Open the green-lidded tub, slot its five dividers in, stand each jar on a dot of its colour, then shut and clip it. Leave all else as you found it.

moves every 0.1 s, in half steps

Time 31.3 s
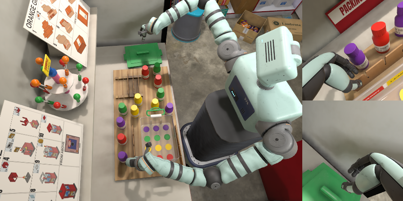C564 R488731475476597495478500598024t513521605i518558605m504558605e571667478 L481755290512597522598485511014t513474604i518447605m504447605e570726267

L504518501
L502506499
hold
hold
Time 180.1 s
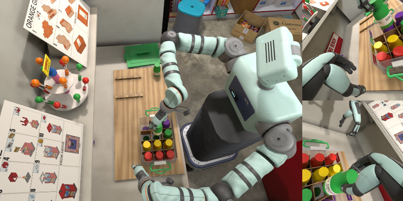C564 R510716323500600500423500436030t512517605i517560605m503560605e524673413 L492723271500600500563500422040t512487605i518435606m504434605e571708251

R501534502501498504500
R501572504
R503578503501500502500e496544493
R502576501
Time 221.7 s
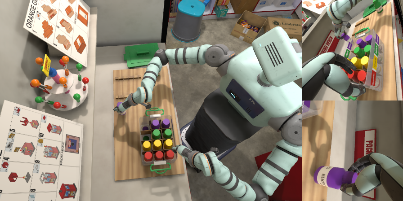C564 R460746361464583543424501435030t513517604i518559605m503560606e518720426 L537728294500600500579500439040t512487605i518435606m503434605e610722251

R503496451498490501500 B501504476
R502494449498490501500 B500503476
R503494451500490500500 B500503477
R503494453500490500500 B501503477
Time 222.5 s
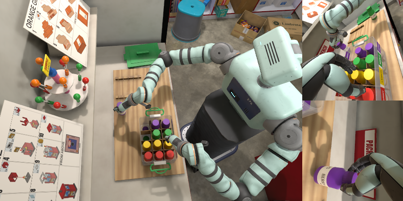C564 R460746361464582543424500435030t513517604i518559605m503560606e523720424 L529729304500600500570500428040t512487605i518435606m503434605e595722252

R504494457500492500500 B501503480
R504494462500492500500 B501503480
R502496462500492500500 B500503481
R502496462500494500500 B500502482
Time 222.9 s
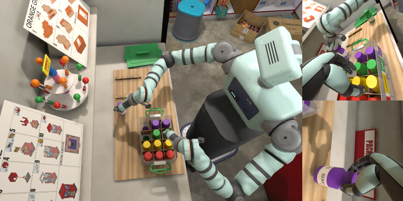C564 R460746361464583543424500435030t513517604i518559605m503560606e526720423 L526728310500600500565500424040t512487605i518435606m503434605e588722253

R504496463498494501500 B501502483
R503496468498492501500 B501503484
R502496470500492500500 B500503485
R502496470501494502500 B500502486
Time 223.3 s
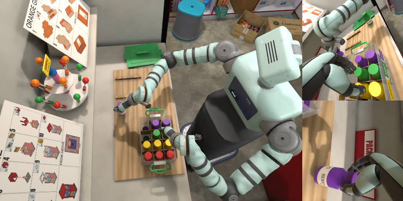C564 R460746361464583543424500435030t513517604i518559605m503560606e528720422 L523728314500600500561500421040t512487605i518435606m503434605e583722254

R504494472501496502500 B500501487
R504496476500496500500 B500501488
R502498479500496500500t500511498i499493498m501495498 B500502489
R501496481500496500500 B500502491
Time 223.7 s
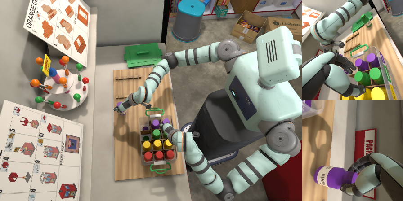C564 R460746361464583543424500435030t513517604i518559605m504560606e530720420 L522728318500600500558500418040t512487605i518435606m503434605e579722256

R501494481500496500500 B500501492
R503494482500496500500 B501501492
R503496489 B501501493
R502498491498498501500 B500501495
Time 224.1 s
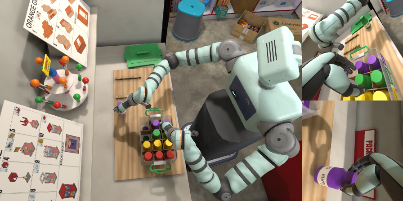C564 R460746361464583543424500435030t513517605i518559605m504560605e531719420 L521728320500600500556500417040t512487605i518435606m503434605e577722256

R502496493 B500501497
R505494496 B500500497
R503496497
hold
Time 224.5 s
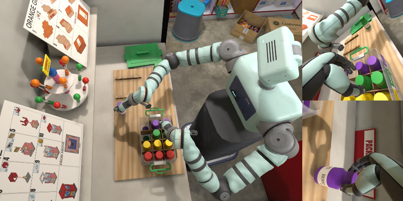C564 R460746361464583543424500436030t513517605i518559605m504560605e532720420 L521728321500600500555500416040t512487605i518435606m503434605e576722257

hold
hold
R504448499 L483494463
R506402498 L465492429
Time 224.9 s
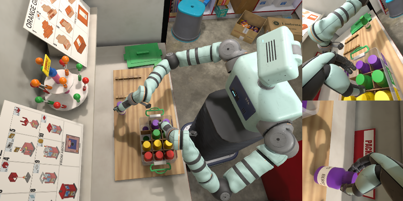C564 R460742361464583543424500436030t513517605i518559605m504560605e531718420 L519728318500600500555500417040t512487605i518435606m503434605e576721255

R512388492500498500500 L462490417
R521392486500496500500 L461490415
R537400477500492500500 L459490416e498486492
R553412466500488500500 L460490418e493486498
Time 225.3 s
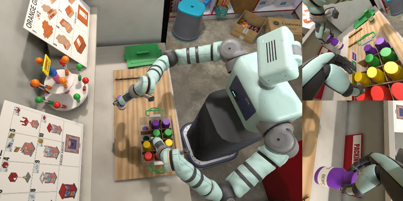C564 R465719358462583541426500433030t513517605i518559605m504560605e527710417 L509727299500600501555500416040t512487605i518435606m503434605e578718251

R568436456502484499500 L461490420
R580462446502482499500e497490474 L460490418
R589484439500480500500e499500473 L458490418
R591504439500478500500 L462490426
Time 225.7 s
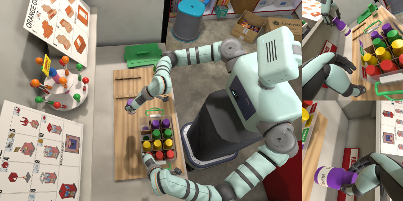C564 R481710346456582536436500423030t513517605i518559605m504560605e526707412 L500725280500600501555501416040t512487605i518435606m503434605e575712251

R582526443500480500500 L479492456
R570540453500484500500 L494494487
R543530475499492498500
R515508494
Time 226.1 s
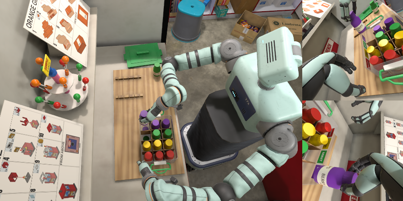C564 R495716336452582531445500416030t513517605i518559605m504560605e528712407 L496725274500600500555500416040t512487605i518435606m503434605e574709251

hold
hold
hold
hold
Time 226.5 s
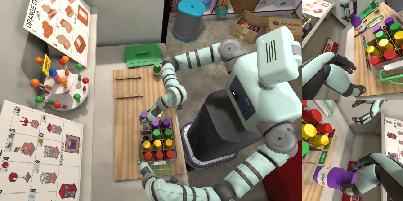C564 R495717336453583531445500416030t513517605i518559605m504560605e528712407 L496725274500600500555500417040t512487605i518435606m503434605e574709251

R503496503
L503496503
hold
hold
hold
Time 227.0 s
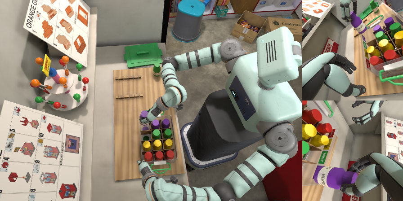C564 R495716336453583531445500416030t513517605i518559605m504560605e528712407 L496725274500600500555500417040t512487605i518435606m503434605e574709251

R504532501501498498500
R506568500501498496500
R505576503499500496500
R503576503
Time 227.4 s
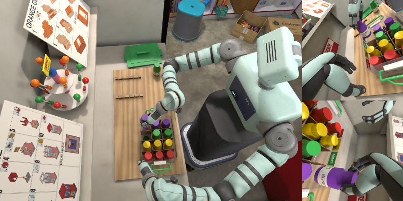C564 R496729336455584531446502416030t513517605i518559605m504560605e531719410 L496725274500600500555500417040t512487605i518435606m503434605e574709251

R502586501t501512498i499494499m500496499
R502592501
R502568501
R502538501
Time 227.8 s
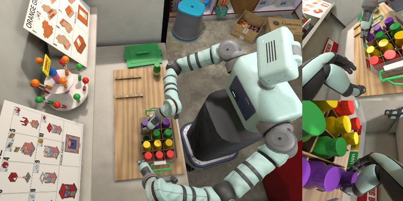C564 R496747336455584531446502416030t513517605i517559605m504560605e535727413 L496725274500600500555500417040t512487605i518435606m503434605e574709251

R502516501
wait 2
Rt500506499i500497499m500498499
Rt501500500i501500500m500499500 L502496501
Rt500499500i500501500m500501500
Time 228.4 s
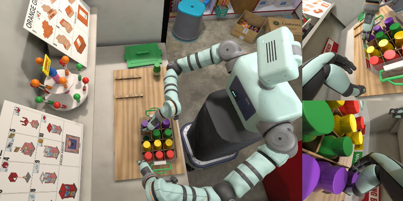C564 R496750336455584531446501416031t513517605i517560605m504561605e536728413 L497725274500600500555500417040t512487605i518435606m503434605e574709251

R502490501t500498500i500502500m500502500
R502452501t500498500i499502500m500503500
R503416510500498500500t500497500i500503500m500503500
R508428543499490498500i500504500m500503500
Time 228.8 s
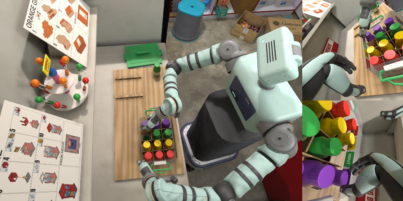C564 R496743336455584530446501416035t513515605i517562605m504563606e534725413 L496725274500600500555500417040t512487605i518435606m503434605e574709251

R515460581498480494500
R517482603500476492500
R519494609499474490500
R519500609499472490500
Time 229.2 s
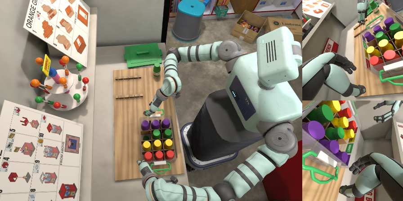C564 R499736356455587521462503407040t513513605i517565605m504566606e537722436 L497724274500600500555500416040t512487605i518435606m503434605e574709251

R519498609499472490500
R519498609499474490500
R518498607499474490500
R517498610499474490500e576466593
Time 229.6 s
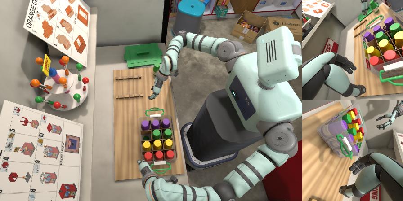C564 R503736380458590511483504402040t513513605i517565605m504566606e551716462 L497724275500600500555500417040t512487605i518435606m503434605e574709251

R517498610500474492500e579468579
R516498608500472492500e577468565
R518498607499472490500e571470553
R518498607499474490500e563478540
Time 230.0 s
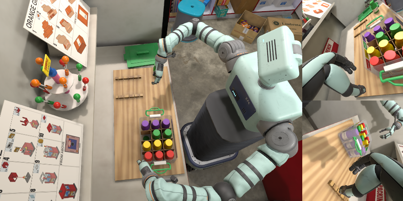C564 R506735401461592502502503400040t513513605i517565605m504566606e568709477 L496724275500600500555500416040t512487605i518435606m503434605e574709251

R516498608500474492500e554486528
R516498608500474492500
R517502603499474490500
R514526585500478492500
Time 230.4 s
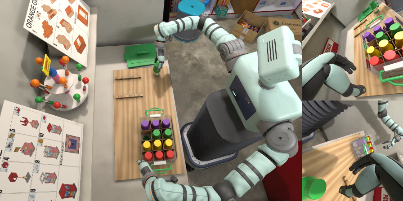C564 R510736426469595492525500403040t513513605i517565605m504566606e579706483 L497724275500600500555500417040t512487605i518435606m503434605e574709251

R511546561500484494500
R507534533
hold
hold
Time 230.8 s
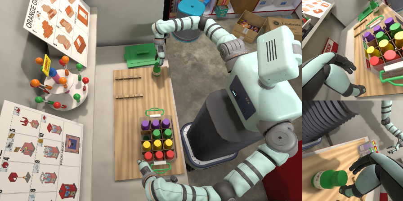C564 R511743435472596490532499405040t513513605i517565605m504566606e582708483 L496724275500600500555500417040t512487605i518435606m503434605e574709251

hold
hold
hold
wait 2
R506520498t500497500i500504500m500503500
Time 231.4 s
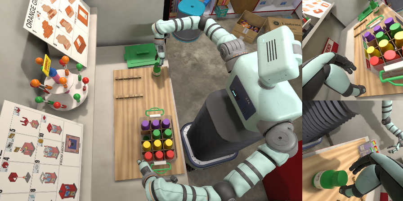C564 R512743435472596490532500405040t513513605i517565605m504566606e582708483 L496724275500600500555500417040t512487605i518435606m503434605e574709251

R508540500502500501500
R506534500
R504518499
R504506499
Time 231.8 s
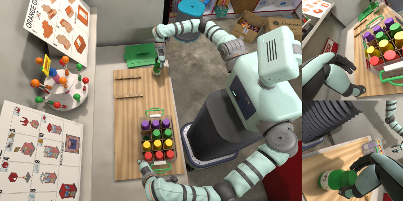C564 R512750435472596491532501405046t513510605i517569605m504569606e583713482 L496724275500600500555500417040t512487605i518435606m503434605e574709251

hold
hold
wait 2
Rt500506500i500495500m500495500
R502498499500498500500
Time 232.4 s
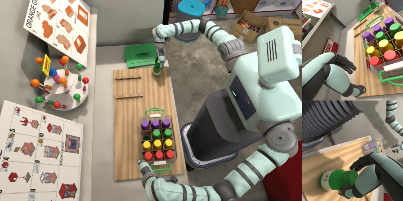C564 R512751435472596491532501405045t513511605i517568605m504568606e583713482 L496724275500600500555500417040t512487605i518435606m503434605e574709251

Ri500495500m500494500
Rt500505500i500495500m500494500
Rt500504500i500495500m500494500
Rt500504500i500495500m500499500
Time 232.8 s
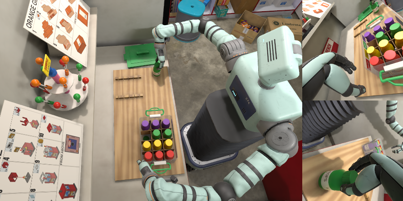C564 R512751435472596491533501406032t513517605i517562605m504561606e583713482 L496724275500600500555500417040t512487605i518435606m503434605e574709251

Rt500499500i500495500
Rt500504499i500498500m500497499
Rt500508498i500497499m500495498
Rt500510498i500497499
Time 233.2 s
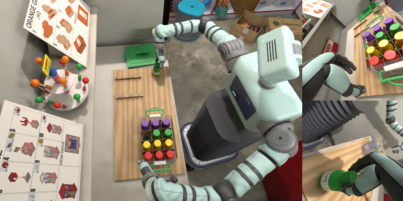C564 R512751435472596491533501405032t513516605i517560606m504561606e583713482 L496724275500600500555500417040t512487605i518435606m503434605e574709251

Ri500496499m500496499
R504490499
R503462497
R501430498
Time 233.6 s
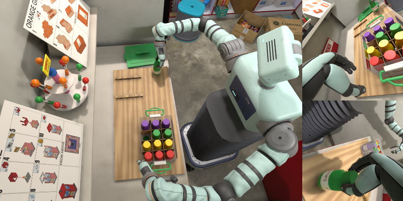C564 R512747435472596491533501405030t513517604i518560605m504561606e583711483 L496724275500600500555500417040t512487605i518435606m503434605e574709251

R502408491t501509499i500495499
R501396481t501510498m500495499
R498398465498496501500t501511498i500494499
R495408447498494501500t500512498
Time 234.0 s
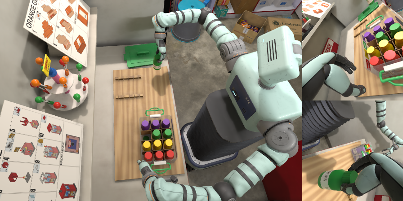C564 R512724429472595490534500406030t513518605i518560605m504561606e579697484 L497724275500600500555500417040t512487605i518435606m503434605e574709251

R490424430500492500500
R490444413500490500500t500511498
R489464401498488501500e428496466
R487478396498488501500e416524453
